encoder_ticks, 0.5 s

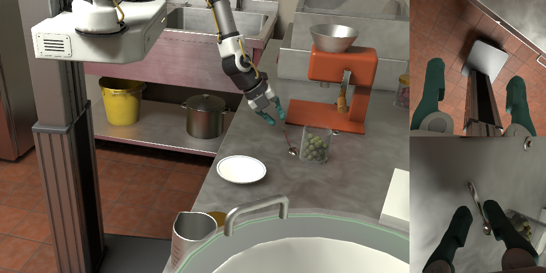R joints -46 69 -30 108 -9 -26 138, 509 -81 980, 62 1 -79, 78 6 62, 14. L joints -5 -6 -25 140 -2 37 -8, 329 271 1223, 14 2 -99, 17 -99 0, 72. Torso joints 889. Camera 411 -1220 1533, -8 87 -48, 99 10 3
1524,2837,1707,3281,1949,1748,3613,14,1987,1979,1768,3642,2026,2472,1957,72,889

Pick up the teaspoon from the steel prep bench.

1499,2885,1690,3253,1986,1735,3595,14,1987,1979,1768,3642,2027,2473,1956,72,889
